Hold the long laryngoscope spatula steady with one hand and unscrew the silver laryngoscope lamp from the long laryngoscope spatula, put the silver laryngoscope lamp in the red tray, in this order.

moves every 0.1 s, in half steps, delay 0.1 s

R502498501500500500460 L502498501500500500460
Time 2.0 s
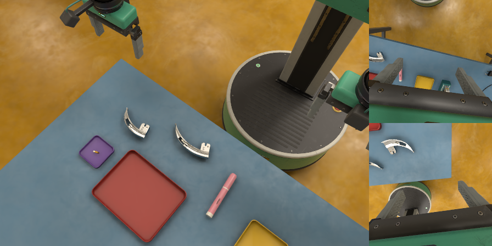C565 R457660375500600501417500556110e457617467 L572645312500600499583500444110e661605291

R508502496497500500460 L499502502502496501460
R516508487493500500460 L490508503503490502460
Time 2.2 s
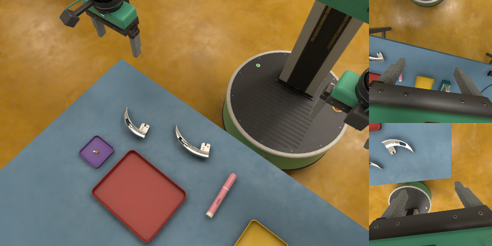C565 R457660375500600501417500556087e457617467 L572645312500600500583500445091e661605291

R530520472485502497460 L475520507508476503480
R545534453476502496460 L460532511512464504500
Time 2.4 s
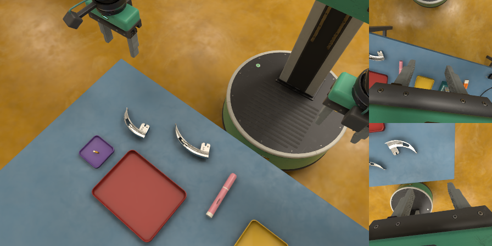C565 R459661373501600497417502556057e457617467 L570647312499600501586501449060e660605291

R558546438468502497460 L446544514514452505500
R569554426462504495471 L435550516517442507500
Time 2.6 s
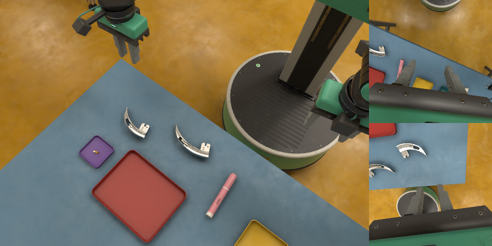C565 R465666367502599487418509557018e457620467 L565651313497600506593505464060e657608290

R578558420459504493500 L430552517519438508500
R581558415456504493500e501540481 L431552515519438508500
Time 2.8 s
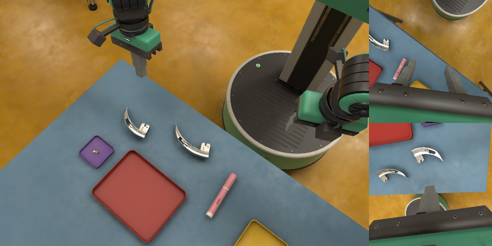C565 R472673358504596473419519556000e457623466 L557657315493599512599509487060e653611290

R581558415456504493500e502540472 L432552516518440510500
R581556420456502493500 L432552516518440510500
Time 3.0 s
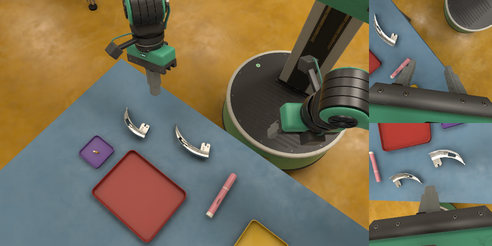C565 R481679349505590458421530553000e457627464 L550663316487598516599512510060e648615290

R573550427460502494500 L430552512519438508500
R564544437465504495500 L429550514519438508500
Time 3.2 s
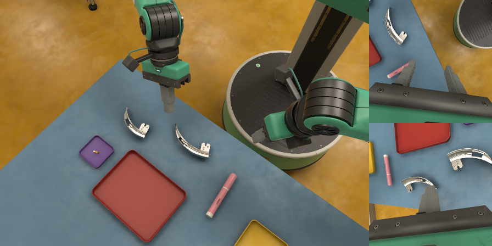C565 R489686341507583444422539549000e457632460 L542669318480596519593513534060e645620291

R549532451472502498500 L430550512518440510500e465530507
R535520468481500499500 L430550512518440510500e464530509
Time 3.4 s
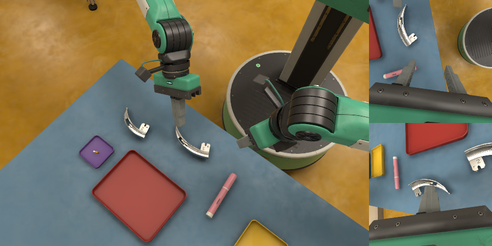C565 R495691334508576435423546545000e458638457 L534675319473594520583512555060e641624291

R519508484488500499500 L430550512519438508500e459542513
L429552511519436508500e458542514
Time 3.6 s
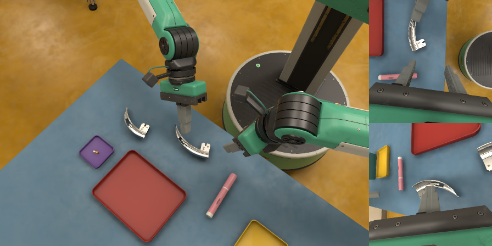C565 R498692331508572431423549542000e459642455 L526681320465592519568510573060e637627292

L431550510516440509500e460538516
L440542509514448508500
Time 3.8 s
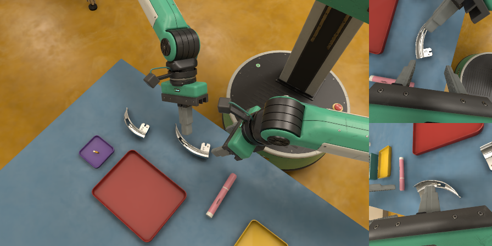C565 R498693331508571430424549541000e459643455 L518687321459590517548506588060e632631294

L457530506513460506500
L473518503507474505500
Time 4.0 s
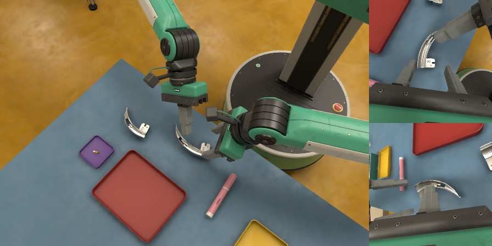C565 R498692331508571430424550541000e459643455 L512691322454588514531502595060e628635296

L488508504502486504500
hold
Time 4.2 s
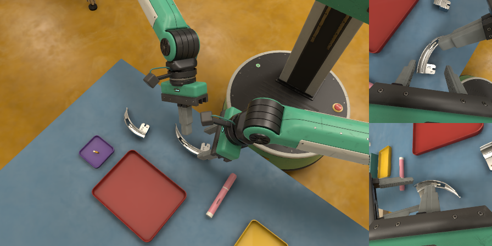C565 R498692331508571430424550541000e459643455 L509693323452587512523500597060e626637297

hold
hold
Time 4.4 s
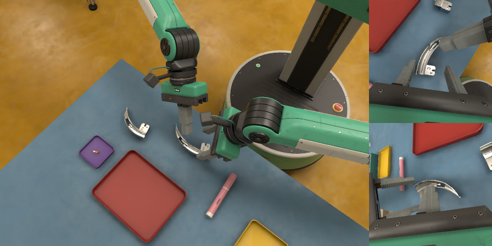C565 R498692331508571430424550541000e459643455 L509693323451587511522500598060e626637297

hold
hold
R504498501
R504496501 L504496501
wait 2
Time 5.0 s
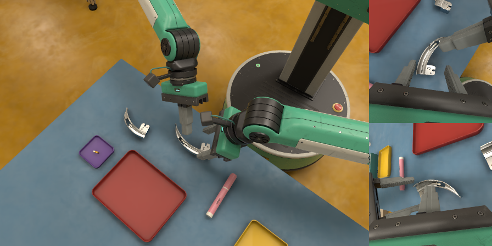C565 R499692331508571430424550541000e459643455 L509693323451587511522500597060e626637297

L503498500
L503502495
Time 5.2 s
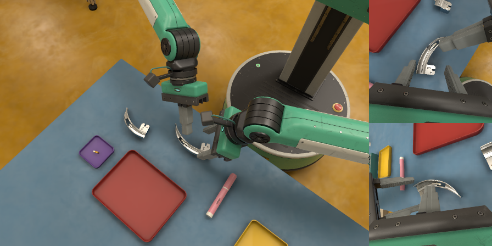C565 R499692331508571430424550541000e459643455 L509693323451587511522500597060e626637297

L505508493
L506518492500498500500
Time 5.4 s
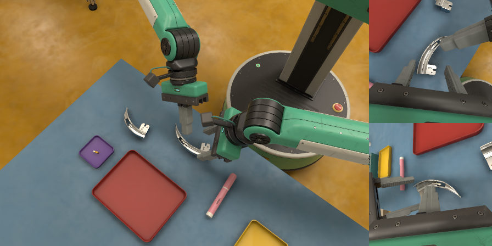C565 R499692331508571430424550541000e459643455 L509694322451587511522500597060e626637297

L506524492
L503524495
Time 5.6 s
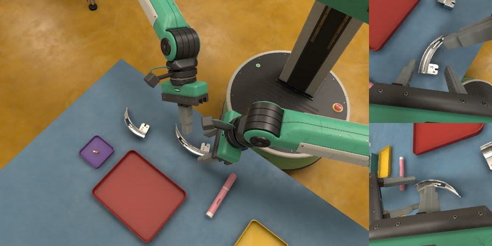C565 R499692331508571430424550541000e459643455 L510696321451587511522500598060e626638297

L503522500
L502514501
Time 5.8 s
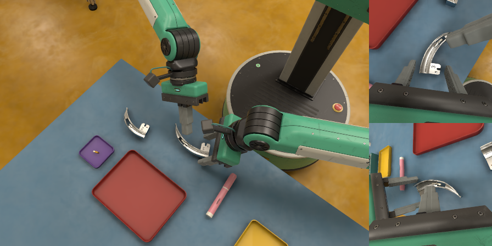C565 R499692331508571430424550541000e459643455 L510699320451587511522500598060e627640297

L502506501
hold
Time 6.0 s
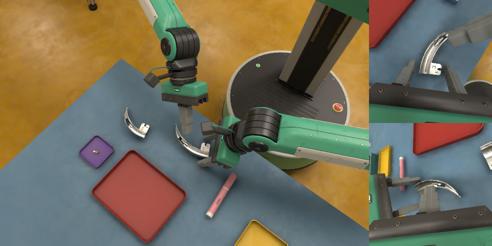C565 R499692331508571430424550541000e459643455 L509700320451587511522500598060e627641297

hold
L503496500500500500460
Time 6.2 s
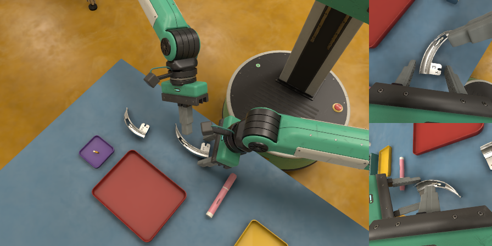C565 R499692331508571430424550541000e459643455 L510701321451587511522500598060e626641297

L503498500500500500460
L502498501502500501460
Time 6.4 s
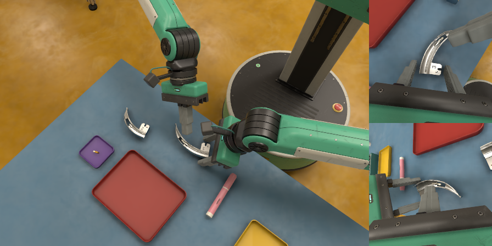C565 R499692331508571430424550541000e459643455 L510701320451587511522500598046e626641297

L502498501500500500490
L502500501500500500490
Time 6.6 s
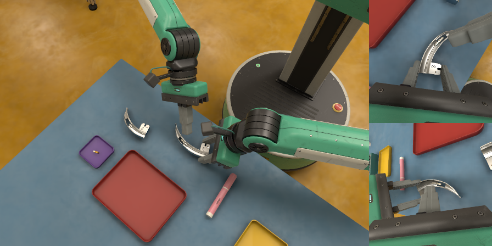C565 R499692331508571430424550541000e459643455 L509701320451587511522500598042e627641297

L502502501500500500490
L504506501
hold
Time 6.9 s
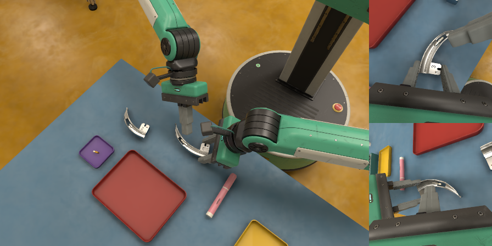C565 R499692331508571430424550541000e459643455 L509701320451587511522500598042e626641297

hold
hold
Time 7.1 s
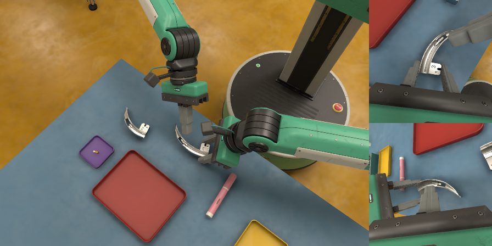C565 R499692331508571430424550541000e459643455 L509701320451587511522500598042e627641297

hold
R502504494
R499508487
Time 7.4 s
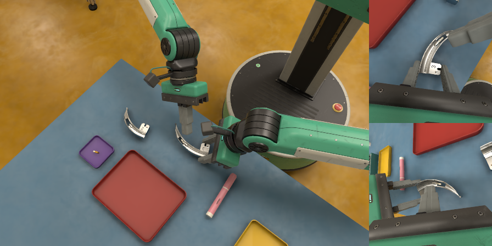C565 R499692331508571430424550541000e459643455 L509701320451587511522500598042e627641297

R497514480500498500500
R493516478
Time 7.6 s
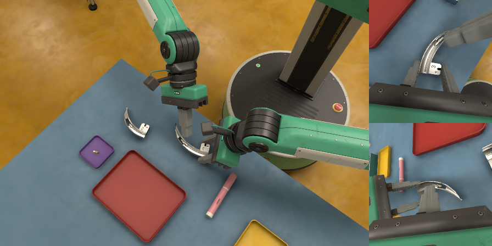C565 R498694329508571430423550541000e459644453 L509701320451587511522500598042e627641297

R494514484
R497512490
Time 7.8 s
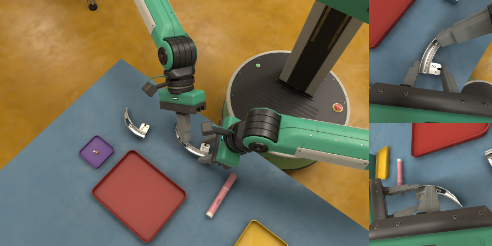C565 R497696327509571430423550541000e460645452 L509701320451587511522500598042e627641297

R496510495
R498508496 L503506502500500500500
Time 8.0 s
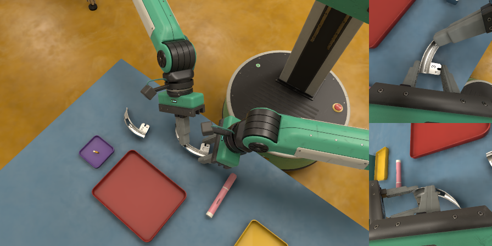C565 R497697326509571430423550540000e460645451 L509701320451587511521500598042e627641297

hold
hold
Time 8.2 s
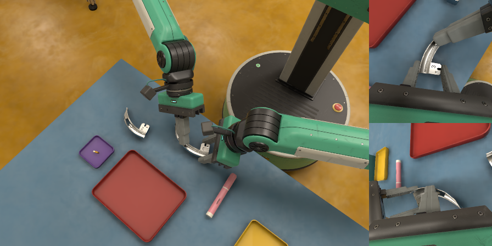C565 R497697326509571430423550540000e460645451 L509701320451586510521500598042e627641297

R500508500
R502510501
R503516502
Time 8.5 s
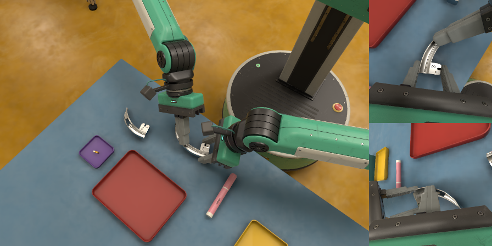C565 R497697326509570429423550540000e460645451 L509701320451586510521500598042e627641297

R507522505
R508528506
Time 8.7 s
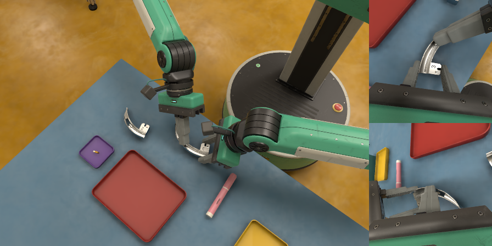C565 R497697326509570429423550540000e460646451 L509701320451586510521500598042e627641297

R511532508
R513534509
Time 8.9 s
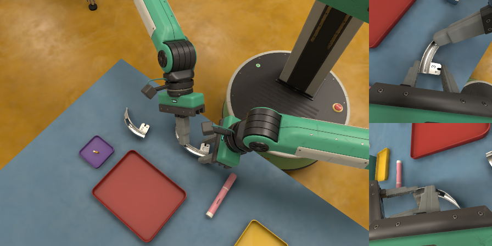C565 R497697326508569428423550539000e460646451 L509701320451586510521500598042e626641297

R515536513
R516536512
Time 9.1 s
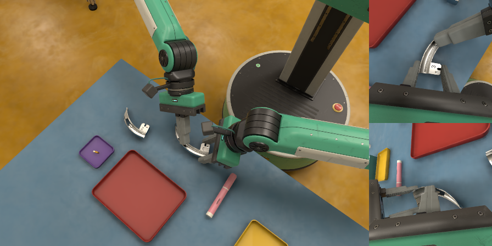C565 R497697326508568427423550539000e460647452 L509701320451586510521500598042e626641297

R513532509
hold
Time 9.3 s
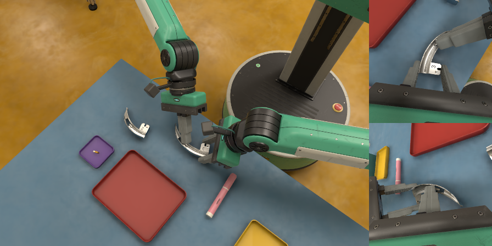C565 R498698327508569428423550539000e460647452 L509701320451586510521500598042e626641297

hold
R504524501
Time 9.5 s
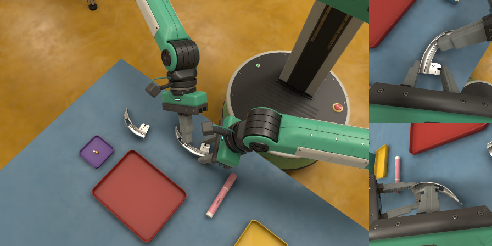C565 R499699328508569428423550539000e460648452 L509701320451586510521500598042e626642297

hold
hold
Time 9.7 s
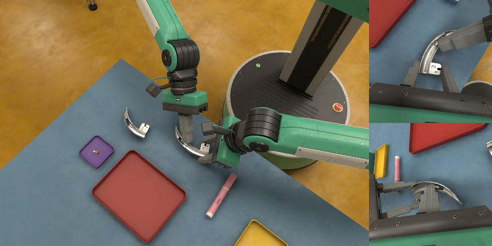C565 R499699328508569428423550539000e460648452 L509701320451586510521500598042e626642297

R504512501
R505504503
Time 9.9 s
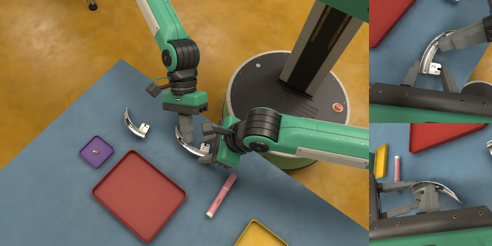C565 R499699328508569428423550539000e460648452 L509701320451586510521500598042e626642297

R506496502
R504488501
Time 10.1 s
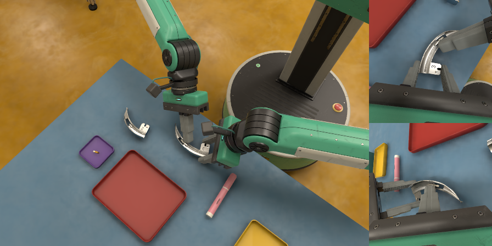C565 R499699328509570429423550540000e460647452 L509701320451586510521500598042e627641297

R496482492
R486482485 L504506501
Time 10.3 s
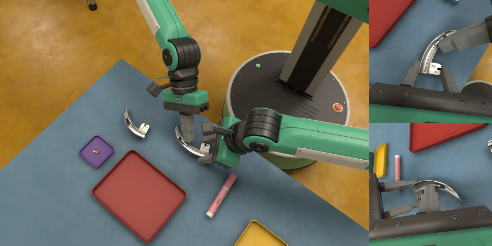C565 R499698328509571430423550540000e460647452 L509701320451586511521500598042e627641297

R485494487e498488489
R493506493
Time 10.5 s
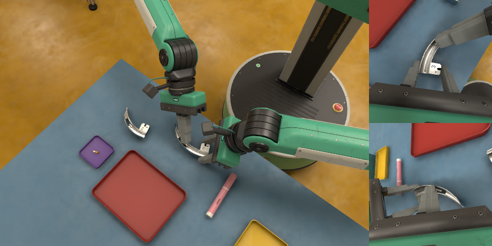C565 R497696326509571430423550541000e460646451 L509701320451586511521500598042e627641297

R503510502
R511512508
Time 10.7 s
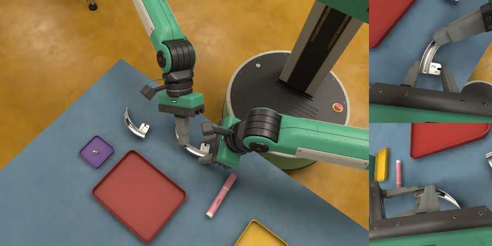C565 R497697326509571430423550540000e460645451 L509701320451586511521500598042e627641297

R516516512 L503506502
R516514512
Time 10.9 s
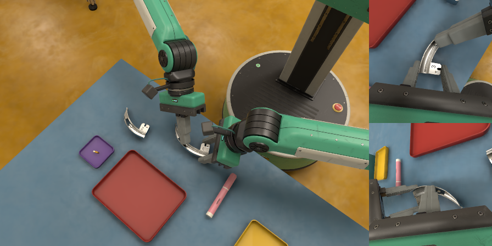C565 R498697327508570429423550540000e460645451 L509701320451586510521500598042e627641297

R515506510
R510494507
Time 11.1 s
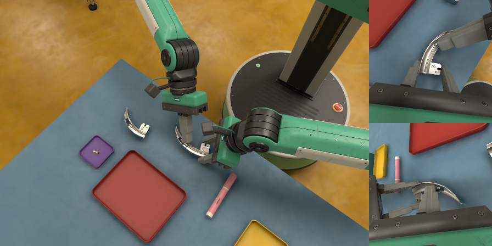C565 R499698328508570429423550540000e460646452 L509701320451586510521500598042e627641297

R495484497
R483482486
